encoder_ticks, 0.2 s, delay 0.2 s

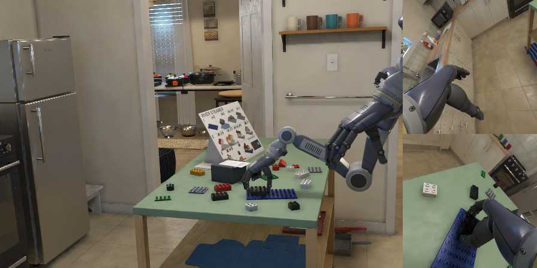R joints 36 25 -14 92 16 -80 -14, 526 -363 831, 0 0 -100, 100 -9 0, 57, tips 15 11 124, 23 83 125, 6 83 125, -10 43 56, -22 42 51. L joints 84 89 -48 105 87 -96 19, 413 378 1136, 0 0 -100, -100 0 0, 96, tips 15 12 123, 21 -106 124, 4 -106 125, -13 -107 122, -28 -104 102. Torso joints 549. Base. Camera 777 1395 1426, -2 -98 -20, -100 3 -5
2462,2330,1888,3096,2230,1138,1890,57,15,11,124,23,83,125,6,83,125,-10,43,56,-22,42,51,3000,3064,1504,3243,3040,952,2268,96,15,12,123,21,-106,124,4,-106,125,-13,-107,122,-28,-104,102,549,0,0,2048

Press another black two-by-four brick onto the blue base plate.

2462,2326,1889,3090,2229,1149,1887,43,18,53,114,22,61,121,6,61,119,-11,43,56,-22,42,51,2999,3064,1504,3242,3040,952,2268,96,15,12,123,21,-106,124,4,-106,125,-13,-107,122,-28,-104,102,549,0,0,2048
